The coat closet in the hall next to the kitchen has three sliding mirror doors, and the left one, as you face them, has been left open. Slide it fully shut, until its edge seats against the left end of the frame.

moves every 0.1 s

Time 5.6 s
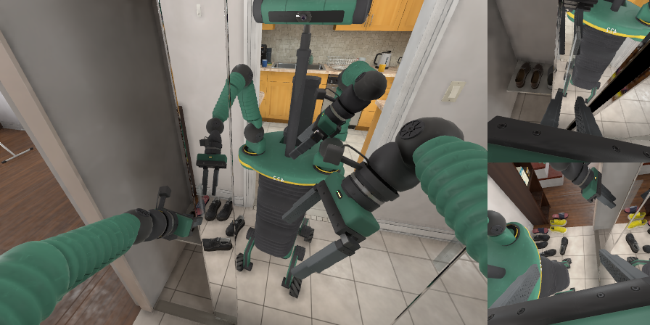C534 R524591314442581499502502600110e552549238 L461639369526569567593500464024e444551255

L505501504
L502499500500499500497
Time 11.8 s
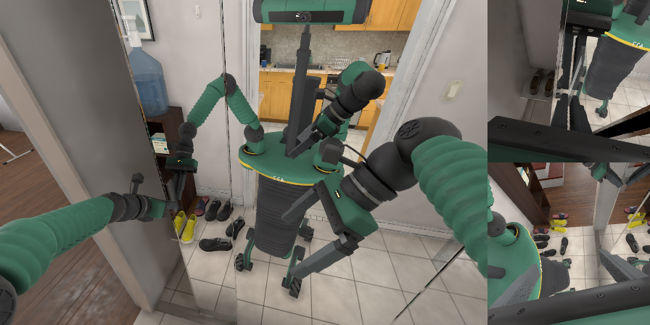C534 R523591314442581499502502600110e550549239 L434639387522567571595500470007e429559269

L455497510503494500500
L454497511503494500500
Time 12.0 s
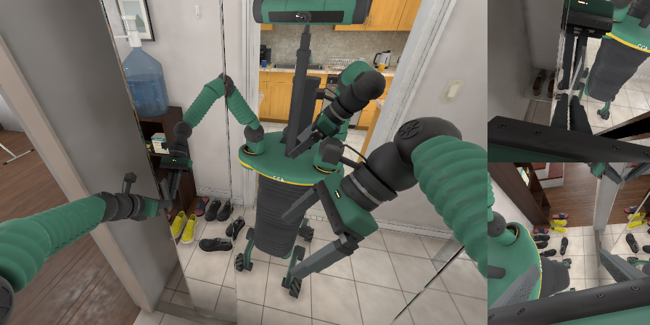C534 R523591314441581499502502600110e550549239 L428639389521566572596500472006e426561270

L453497511503494500500
L453497511
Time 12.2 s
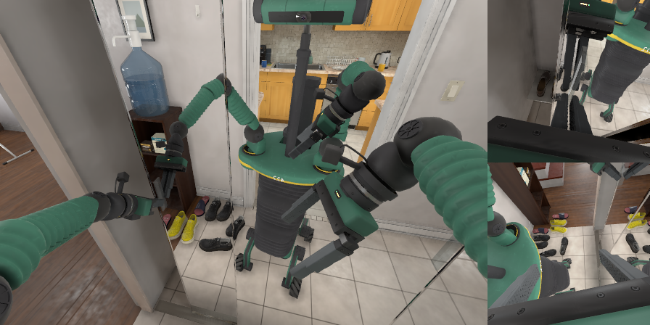C534 R523591314442581499502502600110e550549239 L422639390520565573596500474006e424562271

L452497511503494499500
L451497512503494499500
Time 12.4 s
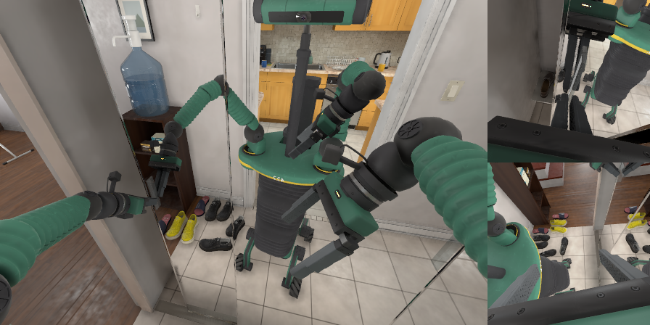C534 R523591314442581499502502600110e550549239 L415639392519565574597499475006e421564273

L450497512503494500500
L450497512503494500500
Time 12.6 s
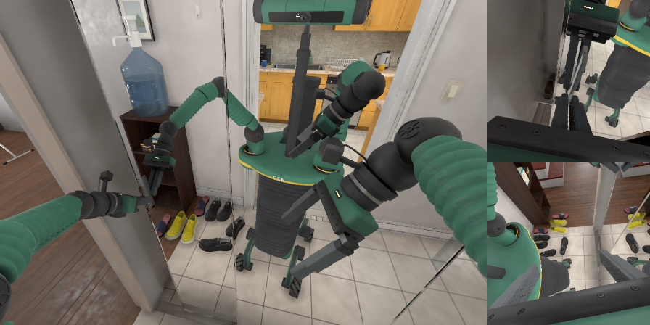C534 R523591314442581499502502600110e550549239 L408639393518564575597500477006e419566274

L450497511503494500500
L450497511504494500500
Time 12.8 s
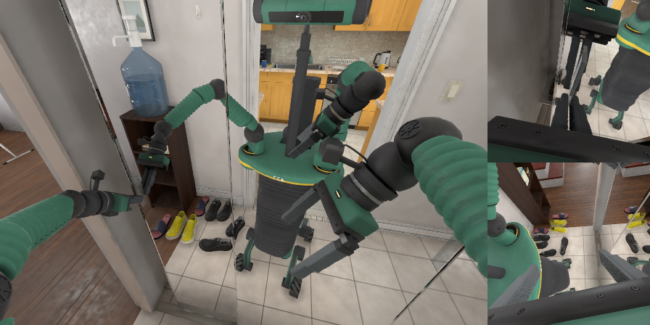C534 R523591314442581499502502600110e550549239 L401639395517563575598500478006e416569276

L449497511504493500500
L447497512504492500500
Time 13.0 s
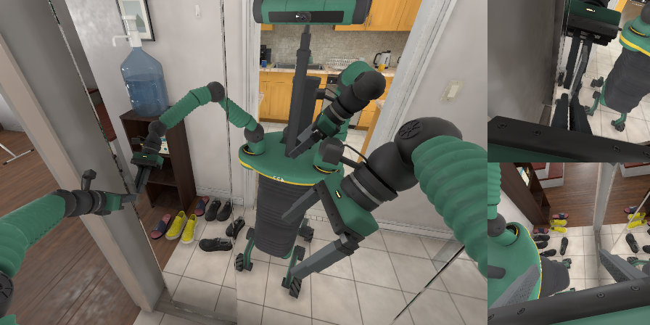C534 R523591314442581499502502600110e550549239 L394639396516563576598500479006e413572277

L446497512504492500500
L447497512504492500500
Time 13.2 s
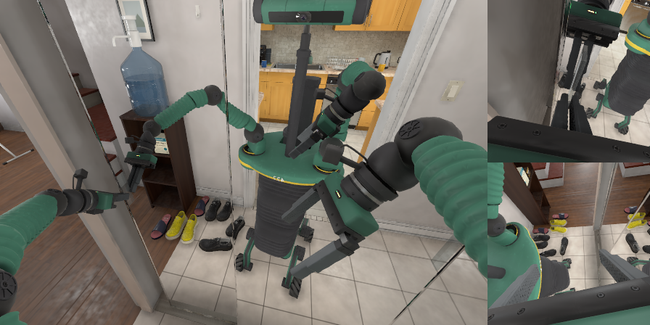C534 R523591314441581499502502600110e550549239 L386639398515562577598500481006e410576280

L449497511504492500500
L454497510503492500500
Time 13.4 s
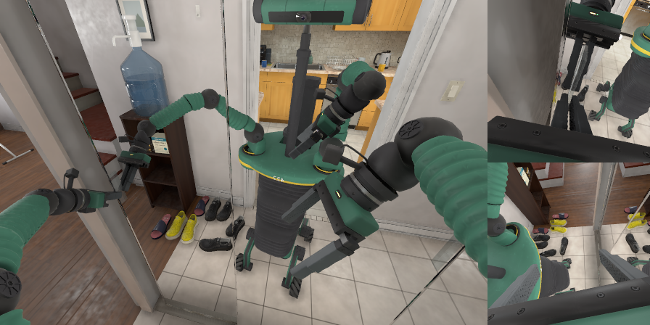C534 R523591314442581499502502600110e550549239 L378639400514561578599500483006e408580281

L459497509
L465497507
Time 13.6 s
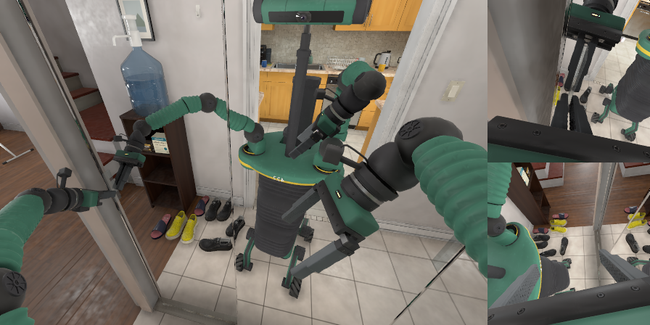C534 R523591314442581499502502600110e550549238 L373639401512560579599500484006e406584283

L470497506502495500500
L475497505
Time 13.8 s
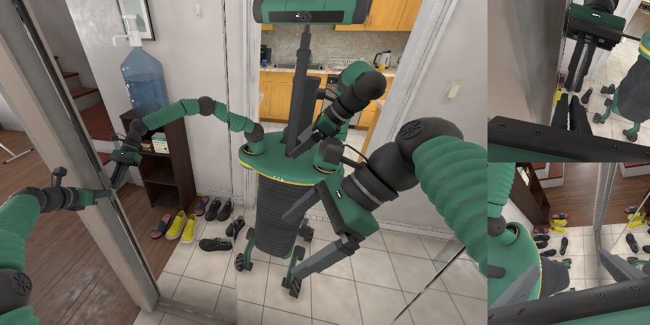C534 R523591314442581499502502600110e550549238 L369639402512560579599500485006e405588285

L480497504
L484497503
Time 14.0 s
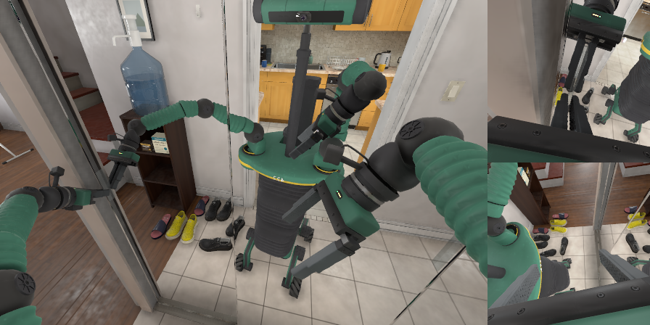C534 R523591314442581499502502600110e551549238 L367639402512560579599500485006e404590286

hold
hold
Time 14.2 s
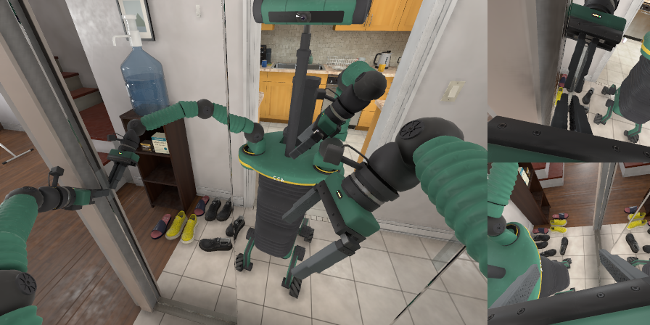C534 R523591314442581499502502600110e550549238 L366639402512560579599500485006e404590286

L486497502
L485497503
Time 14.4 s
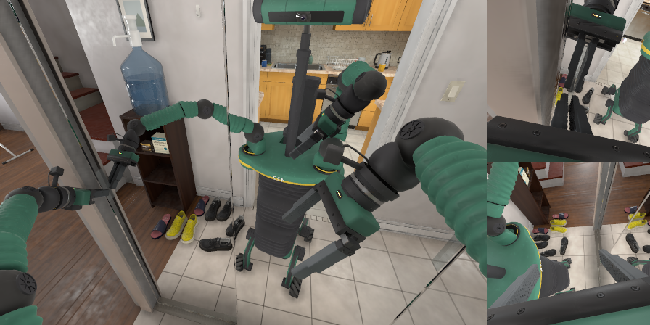C534 R523591314442581499502502600110e550549238 L366639402512560579599500485006e404590286

L483497503
L482497503
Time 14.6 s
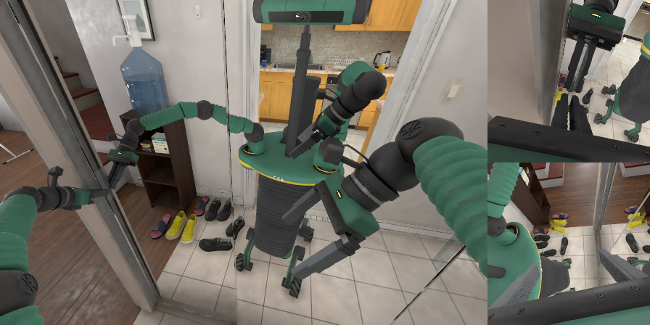C534 R523591314442581499502502600110e550549238 L365639403512560579599500485006e403592287

L481497503
L482497503
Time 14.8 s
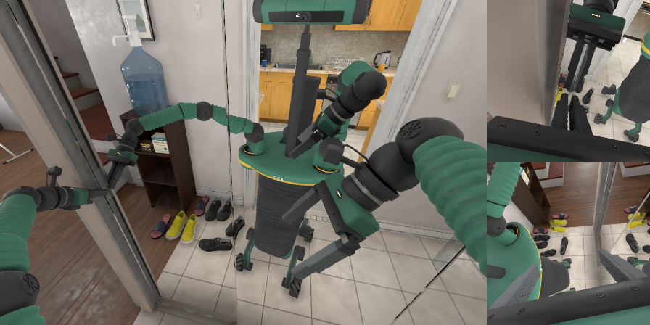C534 R523591314442581499502502600110e550549238 L365639403513560579599500484006e403593287

L483497503
hold
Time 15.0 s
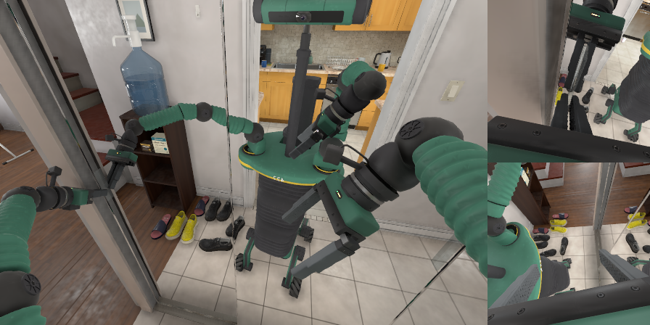C534 R523591314441581499502502600110e550549239 L364639403513560579599500484006e402594288

hold
L492496500502495500516
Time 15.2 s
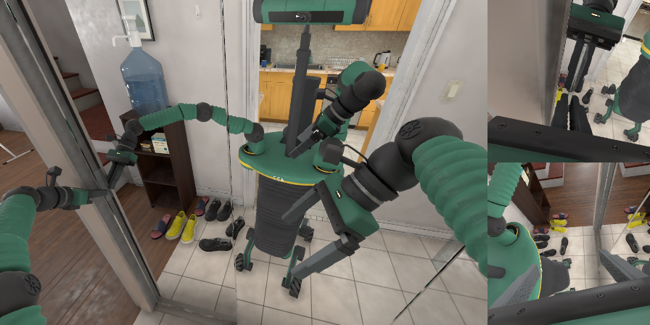C534 R523591314442581499502502600110e550549239 L364639403513560579599500484007e402594288

L499496497
L504497492
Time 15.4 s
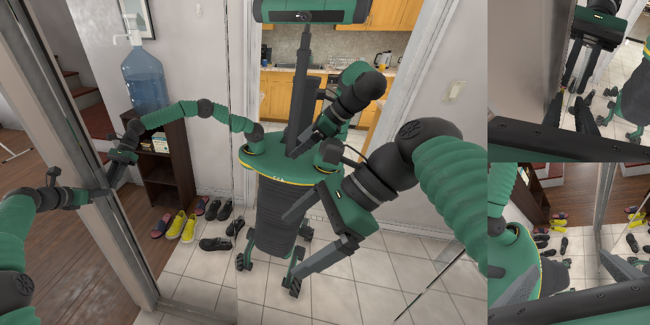C534 R523591313442581499501503600110e552549238 L366639401510559580599500487022e405590285

L503494486501498500503
L498491477
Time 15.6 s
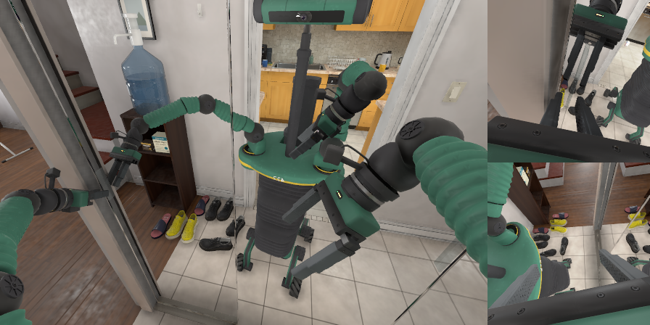C534 R524591313442581499502503600110e552549238 L366638399509559580599500488025e406585282

L495489469500499500516
L495487460500500500500
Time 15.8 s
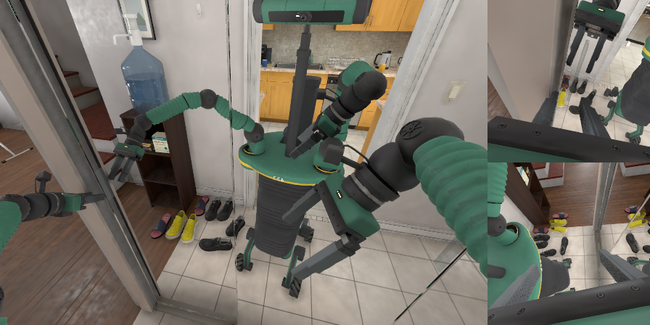C534 R524591313442581499502503600110e552549238 L365636392509559580599500489041e406581277

L498484453500500500538e500472464
L504482450
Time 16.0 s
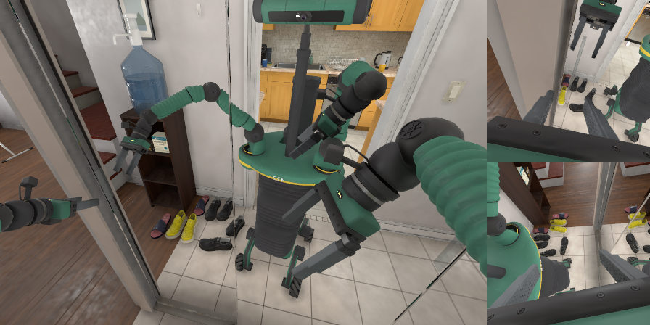C534 R524591313442581499502503600110e552548238 L364633382508559581599500490062e406574269

L509481452500501500540
L510482458499501500532
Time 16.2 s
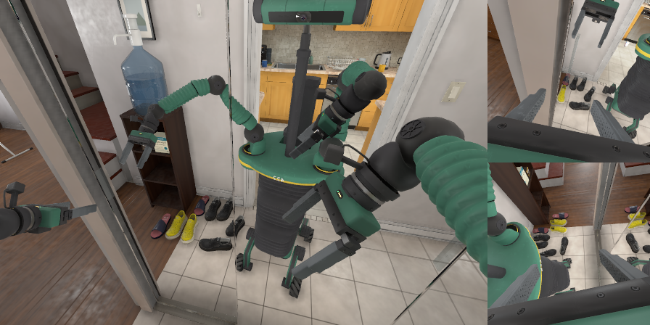C534 R524591314442581499502503600110e552549238 L366629372508558581599501489091e409568262

L509485465499501499526
L507489475
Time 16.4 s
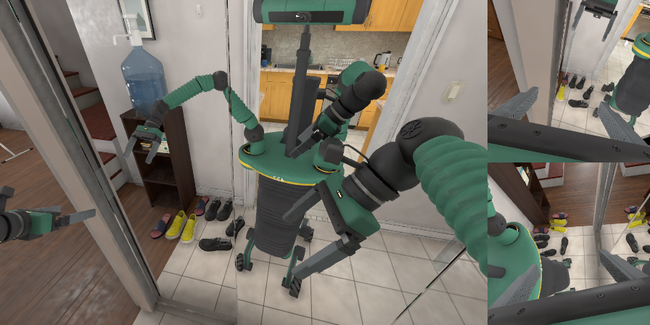C534 R524591314442581499502503600110e552549238 L368627366509559580599500489110e412563257

L504493485
L502496493
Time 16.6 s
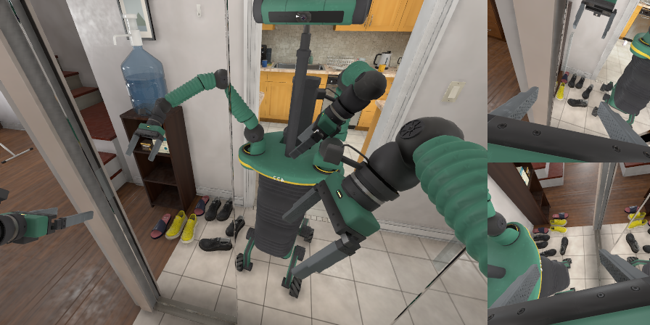C534 R524591314442581499502503600110e552549238 L368626363509559580599500489110e414562255

hold
hold
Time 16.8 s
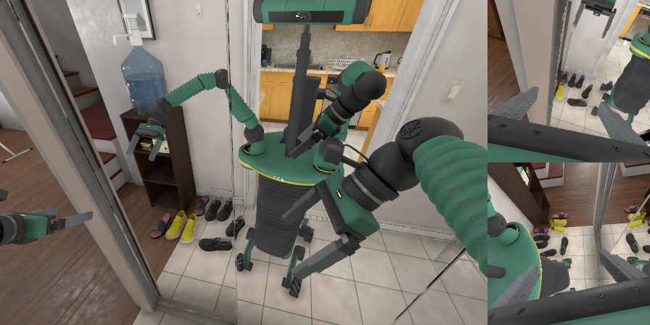C534 R524591314442581499502503600110e552549238 L368626363509559580599500489110e414561254

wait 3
L502497499
hold
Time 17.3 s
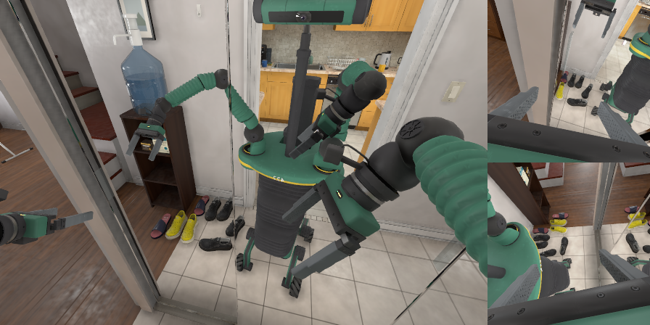C534 R524591314442581499502502600110e552549238 L369626363509559580599500489110e414561254

hold
hold
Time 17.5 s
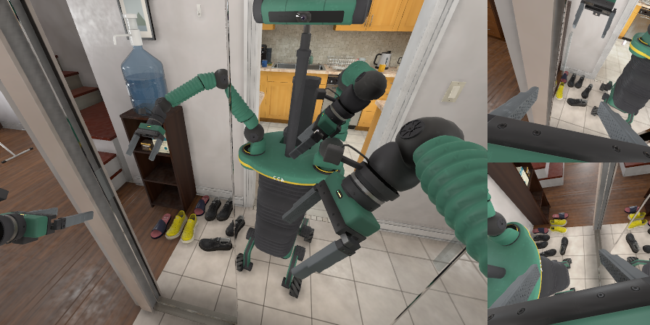C534 R524591314442581499502502600110e552549238 L369626363509559580599500489110e414561254

hold
hold
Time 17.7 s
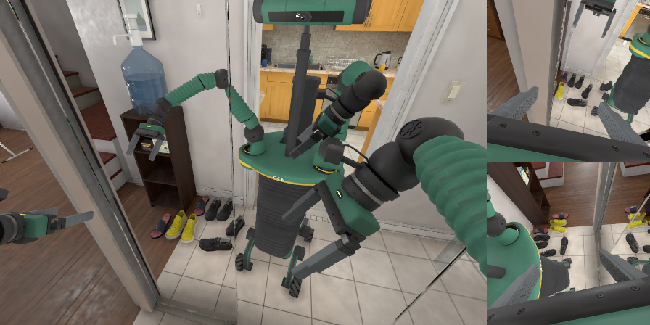C534 R524591314442581499502502600110e552549238 L369626363509559580599500489110e414561254

hold
hold
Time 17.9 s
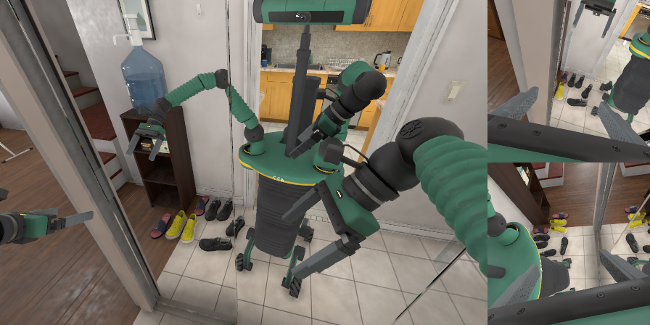C534 R524591314442581499502503600110e552549238 L369626363509559580599500489110e414561254

hold
hold
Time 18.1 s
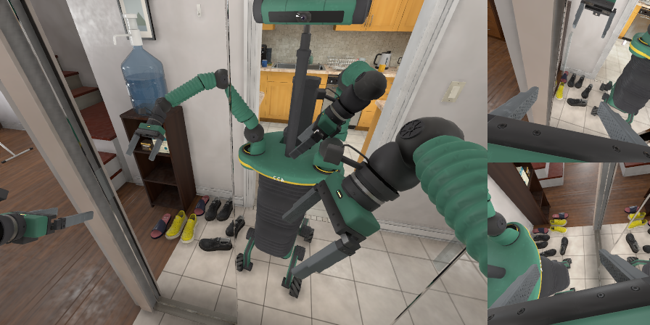C534 R524591314442581499502502600110e552549238 L369626363509559580599500489110e414561254

done
